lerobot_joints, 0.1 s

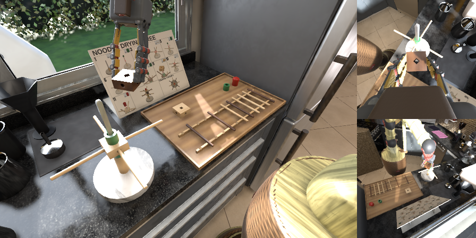R joints -14 14 20 77 27 81 -119, 552 260 309, -29 38 -88, 80 60 -1, 57. Torso joints 258. Camera 115 404 536, 61 -43 -67, -58 -81 -1
{"j1.pos": -14.2, "j2.pos": 14.2, "j3.pos": 19.9, "j4.pos": 77.2, "j5.pos": 26.7, "j6.pos": 81.5, "j7.pos": -119.4, "grip.pos": 43, "t1.pos": 257.9}

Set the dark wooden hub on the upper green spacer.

{"j1.pos": -19.5, "j2.pos": 14.4, "j3.pos": 18.1, "j4.pos": 75.1, "j5.pos": 27.3, "j6.pos": 85.2, "j7.pos": -118.6, "grip.pos": 35, "t1.pos": 257.9}
